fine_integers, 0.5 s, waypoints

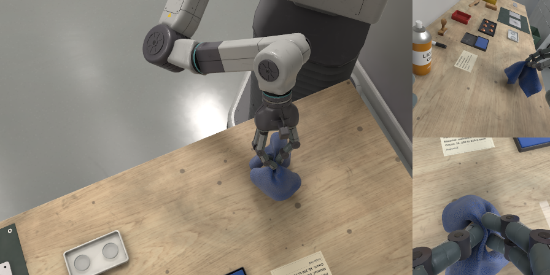R 568 56 1036, 49 22 -84, 52 -85 8, 0, tips 0 -6 142, 12 8 146, -12 11 146. L 470 413 1185, 66 -60 -45, -55 -79 26, 126, tips 0 75 145, 12 -74 147, -12 -74 147. Camera 999 123 2125, -36 -20 -91, -37 93 -5
56757,5620,103610,-28281,-8234,-8474,0,0,-617,14235,1152,821,14573,-1151,1133,14561,47008,41260,118536,22490,-5163,12368,12610,0,7516,14544,1151,-7410,14652,-1152,-7410,14652

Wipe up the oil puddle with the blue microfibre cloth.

49447,13275,99810,-27002,-10713,-7974,0,0,1186,13220,1151,-954,13733,-1151,-433,13861,46991,41234,118517,22495,-5176,12380,12610,0,7516,14543,1151,-7410,14652,-1151,-7410,14652
